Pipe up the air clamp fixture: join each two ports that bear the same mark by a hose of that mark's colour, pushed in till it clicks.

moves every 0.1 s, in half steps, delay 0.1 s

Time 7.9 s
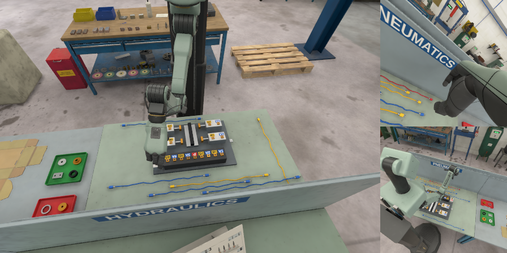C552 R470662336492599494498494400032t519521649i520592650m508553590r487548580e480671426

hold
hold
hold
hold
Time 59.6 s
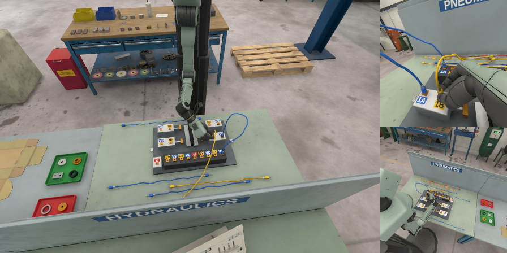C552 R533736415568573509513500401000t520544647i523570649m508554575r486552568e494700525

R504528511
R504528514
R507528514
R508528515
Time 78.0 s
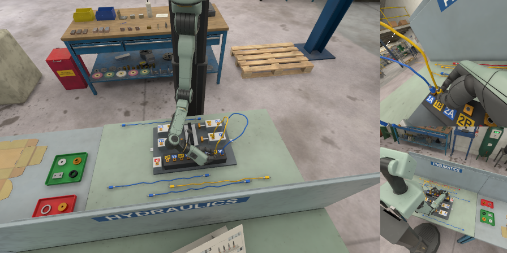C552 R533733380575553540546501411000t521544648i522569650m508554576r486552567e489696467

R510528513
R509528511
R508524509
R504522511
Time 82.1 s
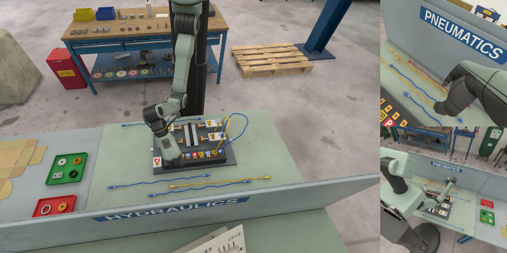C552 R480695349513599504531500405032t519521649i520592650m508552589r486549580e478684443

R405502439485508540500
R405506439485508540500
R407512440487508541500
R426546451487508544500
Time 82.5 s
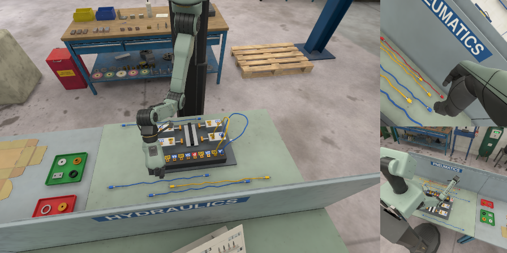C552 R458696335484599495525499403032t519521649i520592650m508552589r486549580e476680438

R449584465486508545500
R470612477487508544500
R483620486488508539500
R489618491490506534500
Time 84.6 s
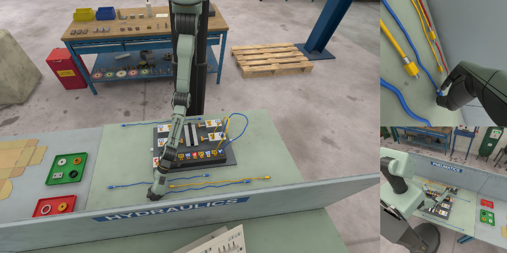C552 R446753327441580488515496401006t520539649i521574651m508552589r486549580e485686446

Rt503527489i505471488m500500497r500500496
Rt506541479i509459478m500500496
Rt506539481i507461479m500500496r500500496
R500506503t508542478i506458475m500500496r500500497
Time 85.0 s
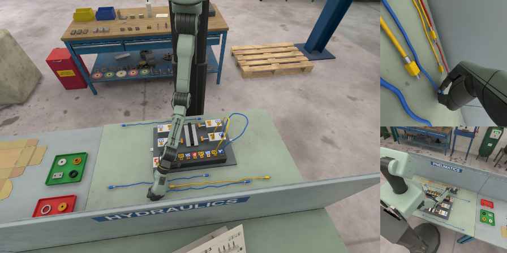C552 R446754327441580488515496401000t517544647i522569649m508552585r486549576e485686446

Rt509539480i508461478m501500496r500500497
Rt509533485i507467483m501500496r500501497
Rt509534485i507466483m500500496r500501497
Rt509536483i507464481m500500496r500501497
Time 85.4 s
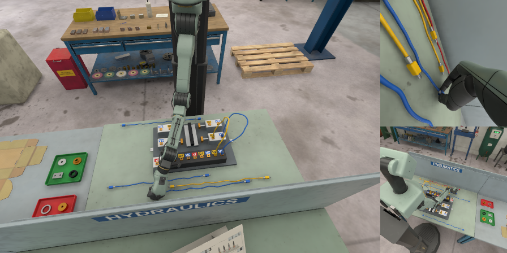C552 R446754327441580488515496401000t517544647i522569649m508552580r486549572e485686446

Rm500500497r500501497
Rt509534484i507466482m500501497r500501497
Rt509533485i506467483r500501498
R500492500m500501499r500501499
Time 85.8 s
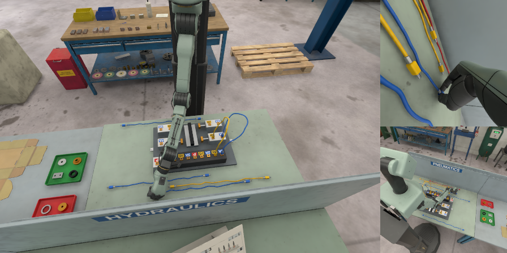C552 R446754327441580488515496401000t517543647i522569649m508553576r486551568e485686446

R500470500t509534484i507466483r500501499
R503442500500504500500t508529488i505471487m500501499
R511414499501508498500t508522492i504478491m500501498r500501498
R518396497501512498500t507518494i503482493
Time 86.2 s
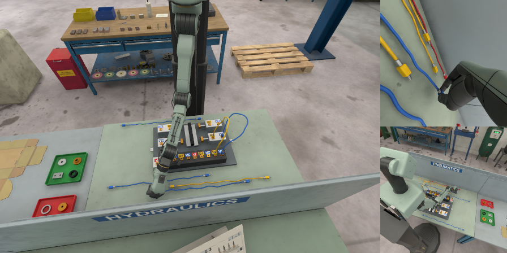C552 R447742327441580490512496401000t519543647i523569649m508554575r486552567e486687448

R525386498501518498500t506522492i503477491
R530382499503520500500t505526490i503474488m500500501r500500501
R537382500503520500500t505530487i506471486
R544386500501520498500t506534485i507468484
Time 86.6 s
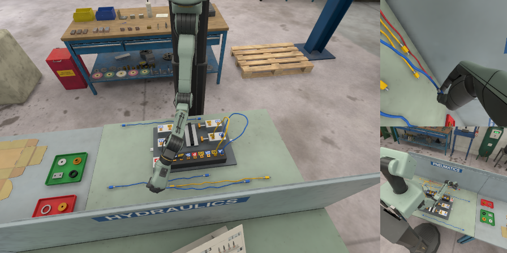C552 R454717328441581498499497400000t520543648i522569649m508555575r486552567e490685443

R551388501501520498500t506535483i506466482
R558392502503520500500
R561392502503522500500
R560392500501522498500
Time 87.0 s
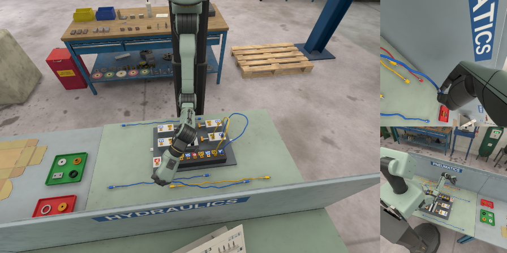C552 R466693329443582507484497401000t520543647i522569649m508555575r486552567e497679434

R560392500501520498500
R561392502503520500500
R561390502501520498500
R560390503498518499500
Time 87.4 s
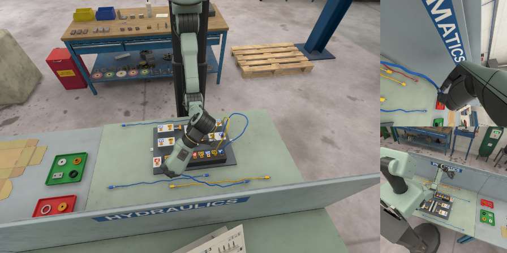C552 R479670330445582515470498405000t520543647i522569649m508555575r486552567e505667422

R561392504493514502500
R561392504489510504500
R560392506486508507500
R560394509482506509500
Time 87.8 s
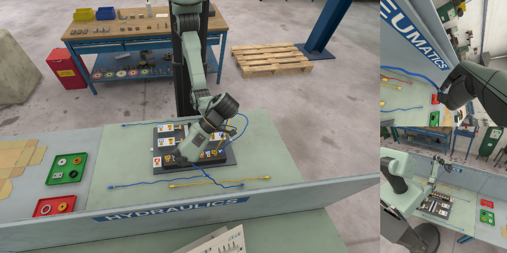C552 R493646331444582513462489408000t520543647i522569649m508555575r486552567e516656415

R562396507482504509500
R536406509485506508500
R484426513489508507500
R433452515495508506500
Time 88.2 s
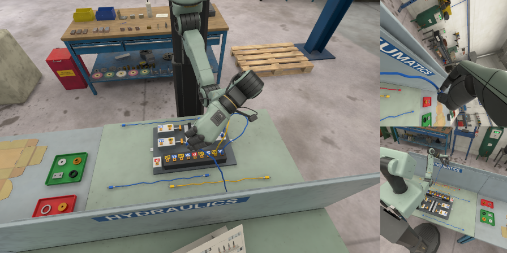C552 R499625333440580506459476412000t520543647i522569649m508555575r486552567e523648413

R395478514502508504500
R379496514504506501500
R378502515504506501500
R394510521503504497500
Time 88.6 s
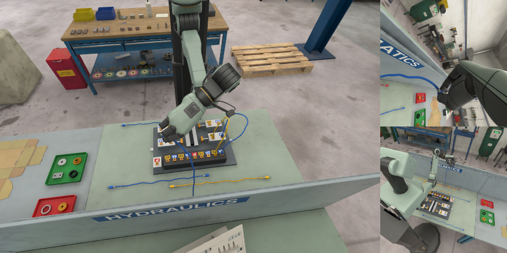C552 R474623336439578511455477414000t520543647i522569649m508555575r486552567e510650410

R420530530493496489500
R458554538485486480500t505530487i505469485
R508574543477480471500t506534484i507465482
R544584544474476465500
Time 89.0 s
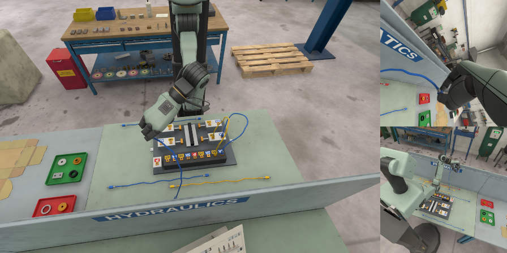C552 R465634343451587497459474412000t520543647i522569649m508555575r486552567e499663419

R555588543478476461500
R555592540485476456500i507466482
R552594538493476452500
R549594538501476449500
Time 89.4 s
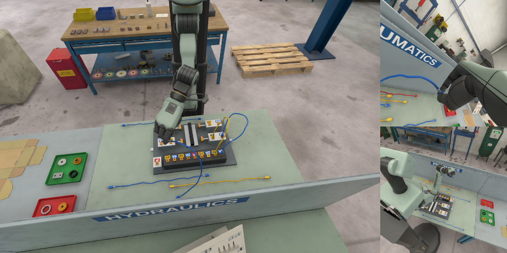C552 R479655352483596479468474409000t520543647i522569649m508555575r486552567e494681437

R550594537507476448500
R551594535513478451500
R553598534516476453500
R554600532516476453500
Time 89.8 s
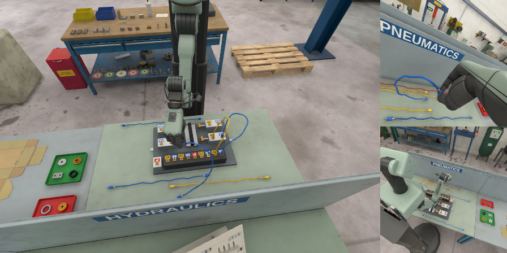C552 R492676360521597487479491403000t520543647i522569649m508555575r486552567e488690453

R553600534510476454500
R554600535504478454500
R556602536502478454500
R556604536500478456500
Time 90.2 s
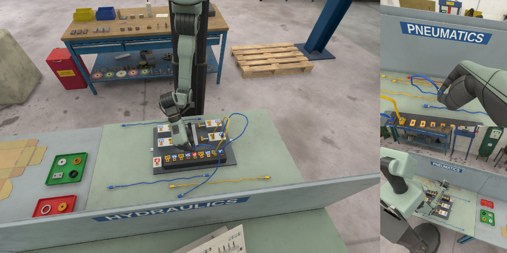C552 R505697369554584498496501400000t520543647i522569649m508555575r486552567e488697471

R556604536500480456500
R556598533502482457500
R557586535502484463500
R548572530502488473500
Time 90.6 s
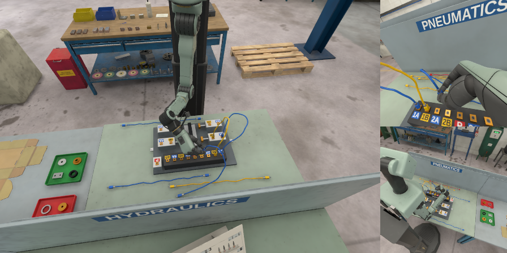C552 R519717377577564509511500401000t520543647i522569649m508555575r486552567e490700484

R527558515502494486500
R509542505
R500522500t505532486i507466483
Rt505529488i506470485
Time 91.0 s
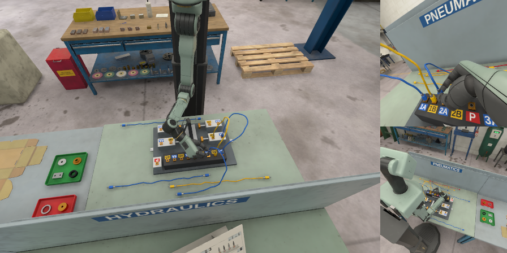C552 R523726380580558511514500401000t520543647i522569649m508555575r486552567e491700486

Rt504522492i505476490m500500499r500500499
Rt503515495i503483493
Rt503513496i498484493
Rt505512496i491484493
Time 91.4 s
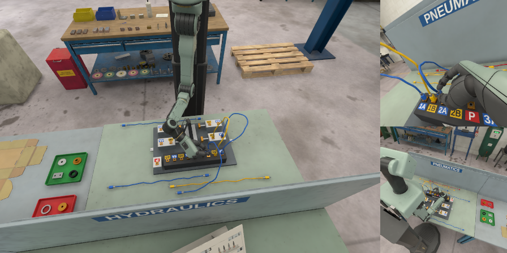C552 R523726379580559511514500401000t518543648i526569650m508555574r486552566e491700486

Rt507514496i499484494m500500501r500500501
hold
Rt503516495i502486495
hold
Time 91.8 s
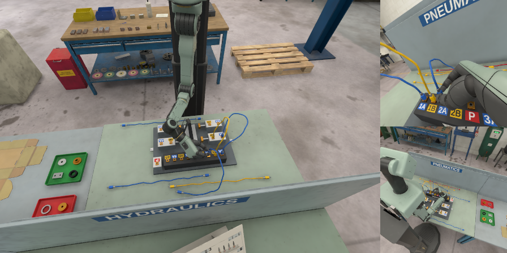C552 R523726379580559511514500401001t522541648i522569649m508555575r486552567e491700486

hold
hold
hold
hold
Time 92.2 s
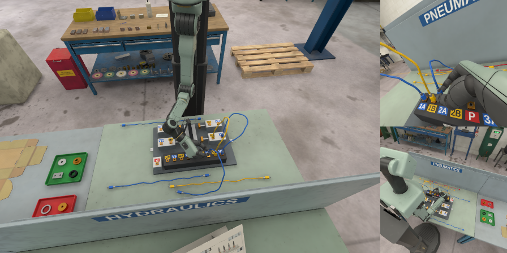C552 R523726379580559511514500401001t522541648i522569649m508555575r486552567e491700486

hold
R502506501493500499500t500515495i502485494
R502512501487500500500
R502514501487500500500
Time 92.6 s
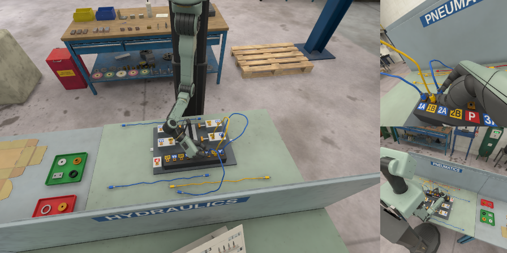C552 R523727379580559509514495401001t521542648i522569649m508555575r486552567e491700487

R502514501488500498500
R502514501493500499500
R500510500
hold
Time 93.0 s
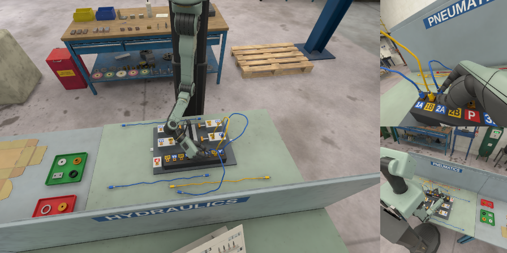C552 R523730379580559505514490402001t521542648i522569649m508555575r486552567e492700488

R500502497
R503502500
hold
R502502504
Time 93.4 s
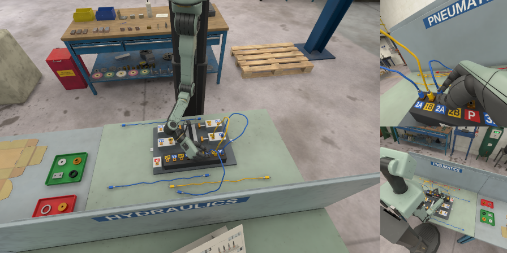C552 R523730379580559505514490402001t521542648i522569649m508555575r486552567e492700488

R501502506t500519493i503481492
R497500503t501523491i504477490
R496500502t502527489i505474488
R497500497t503526490i505475489
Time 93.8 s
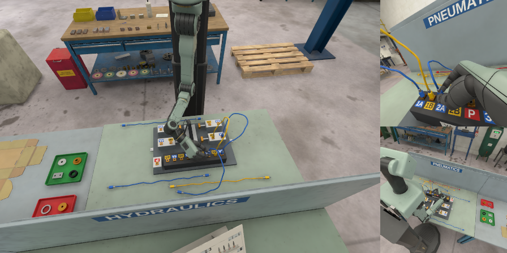C552 R523730380580559505514490402000t520542648i522569649m508555575r486552567e492700489

R498502496t502518494i503481493m500500499r500500499
R501508498t501515495i502485494
R503514503t501517494i503483493m500499500
R503514503t501521492i504479491r500500501
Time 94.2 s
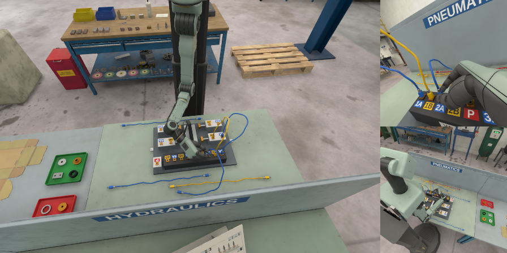C552 R523731380581559505514490402001t521542648i522569649m509554575r486552566e492700489

Rt502525490i505475489m500500501
Rt501528489i505472487
Rt502531486i506469484
Rt503535484i507465482
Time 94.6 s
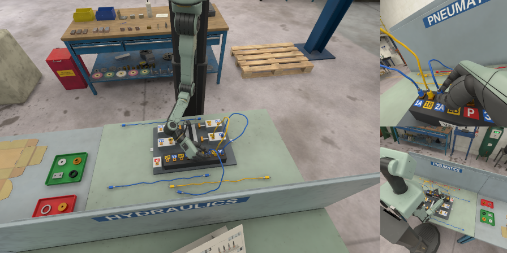C552 R523731380581559505514490402000t521542648i522569649m509554575r486552567e492700489

hold
hold
R504512501
R506518505
R506522508
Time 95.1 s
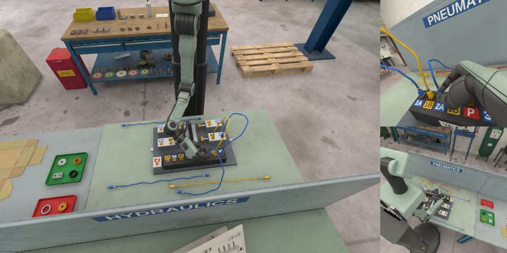C552 R523732380581559505514489402000t521543648i522569649m509554576r486552567e492700489

R507524511
R509526508
R512526505
R510526503
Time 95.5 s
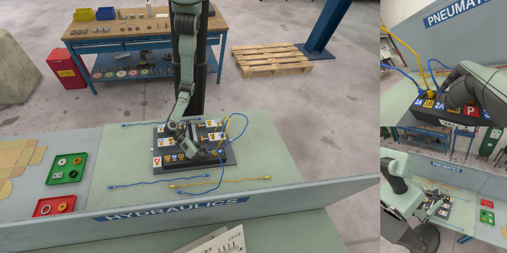C552 R523732380581558504513488402000t522544647i522569649m509554576r486552567e492700489

R507524504
R505522507
R502522510
R505522509
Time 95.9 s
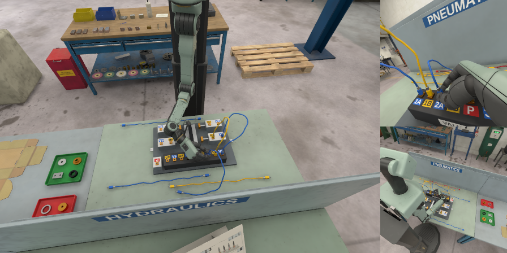C552 R523733380581559504514489402000t523544647i522570649m509554576r486552567e492700489

R508522509
hold
hold
hold
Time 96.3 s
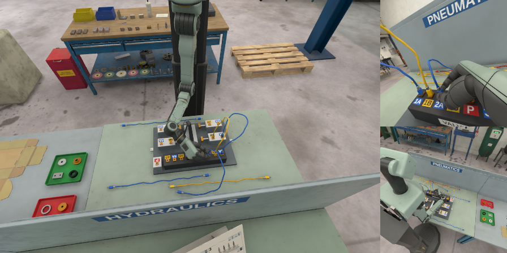C552 R523733380581559504513488402000t523545647i522570650m509554576r486552567e492700489

R505510504
R502500501
R500498500
R502498501
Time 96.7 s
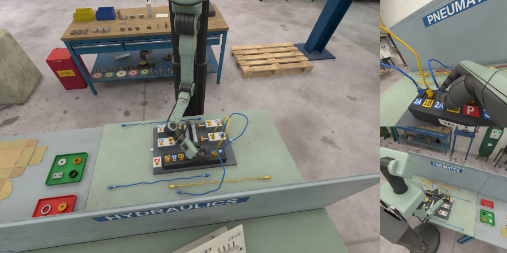C552 R523733380580559505514490402000t522544647i522570650m509554576r486552567e492700489

R502498501
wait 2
R499500502t501518494i503481493
R499502502t501500500i500499500
R497498500t500499500i500501500
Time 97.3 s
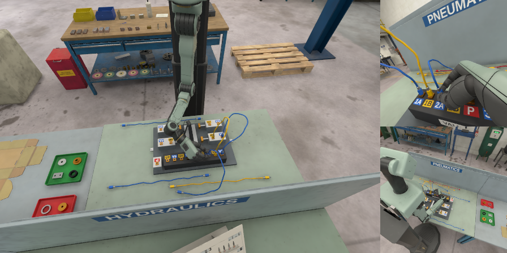C552 R523733380580559505514490402000t521544648i521571650m509554576r486552567e492700489

R494494501
R486488498t500500499i500500499
R477480499t500499499
R472468500499502504500t500495500i500504500m500500501r500500501
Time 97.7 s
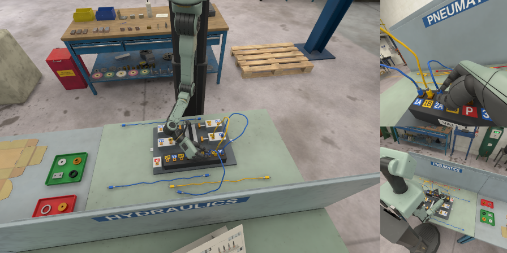C552 R521731380580559505514490402002t521542647i521572650m509554576r486552567e491700488

R471456497499502510500t499490501i499509500m500501504r500498505
R468436489499506520500t498488501i498511500m500498508r500496508
R467420477499510533500t499487501i499512500m499498510r500497508
R471422466497510544500t499487501i499512501m499499505r500499506
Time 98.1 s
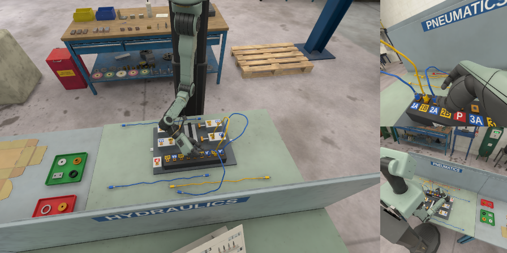C552 R513719378573568502511491401017t520532648i520582650m509553582r486549574e491700486

R476434454497512550500i500508500m499501504r500500504
R473456439499514551500m500500503r500500503
R466476428500514552500m500499504
R462490421500512552500m500500502
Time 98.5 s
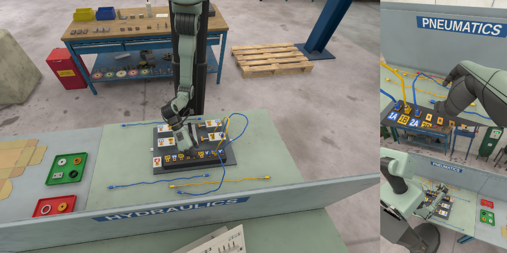C552 R505708366542591495504492400032t519521649i520592650m508553588r486549579e490697473

R461498418500512552500m500500501
R461500418502514554500
R463502420502514554500
R466514425502512554500
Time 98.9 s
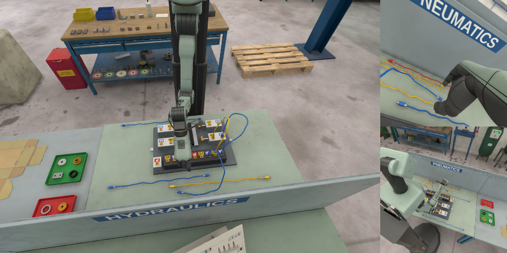C552 R495707348503600495496495400033t519521649i520592650m508552589r486549579e493692455

R471530434504510555500
R483556452505510554500
R491578467506510549500
R495586478505508544500
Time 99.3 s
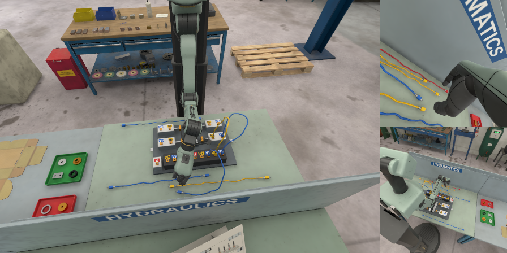C552 R488715335464593500489496401033t519521649i520592650m508552589r486549579e500687447

R494582482503506537500
R494578485503504528500
R498564490502502517500
R498548496501500508500
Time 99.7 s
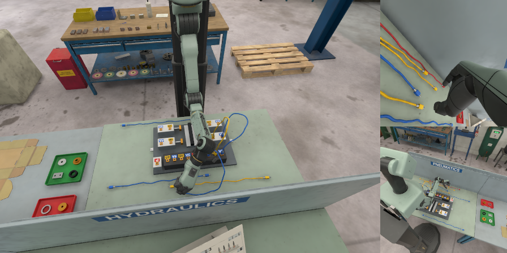C552 R486730332444582505485496401033t519521649i520592650m508552589r486549579e503685444

R499528502502500504500
R499512502
hold
hold
